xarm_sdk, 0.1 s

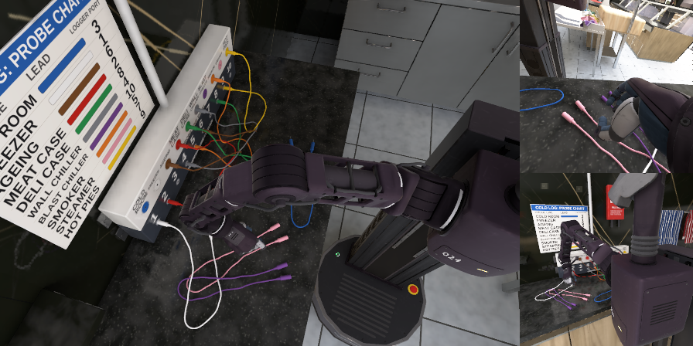R 234 -455 98, -42 11 -90, 33 94 -4, 13, tips 14 21 91, 14 58 91, 6 37 62, -8 34 56, -18 33 50. Base. Camera 460 -301 903, -43 -25 -87, -45 89 -3
arm.set_servo_cartesian([234.1, -455.2, 97.8, -177.3, -25.5, 159.3])
arm.set_gripper_position(140)
arm.move_thumb(13.8, 21.3, 90.7)
arm.move_index(14.3, 57.6, 91.5)
arm.move_middle(5.6, 36.6, 61.8)
arm.move_ring(-8.5, 33.7, 55.7)
arm.move_little(-18.1, 32.6, 50.0)
base.move(0.0, 0.0, 0.0)

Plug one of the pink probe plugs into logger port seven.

arm.set_servo_cartesian([231.6, -442.7, 88.2, -179.0, -25.3, 150.5])
arm.set_gripper_position(138)
arm.move_thumb(13.8, 21.2, 90.7)
arm.move_index(14.1, 57.7, 91.6)
arm.move_middle(5.6, 35.9, 61.1)
arm.move_ring(-8.6, 33.6, 55.1)
arm.move_little(-17.9, 32.5, 50.1)
base.move(-0.2, 0.0, 0.0)
